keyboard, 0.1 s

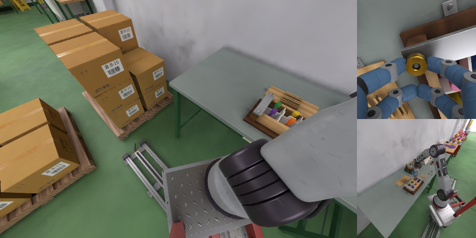R 647 422 281, -5 99 11, -88 1 -48, 20, tips 18 -18 146, 18 18 146, -18 6 142, -18 -6 141. Base. Camera 519, 0 83 56, 100 0 0

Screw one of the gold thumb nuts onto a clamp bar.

> f1 q1 x15 thumb 0 -8 4 index 1 11 6 middle 0 5 2 ring 0 -5 2
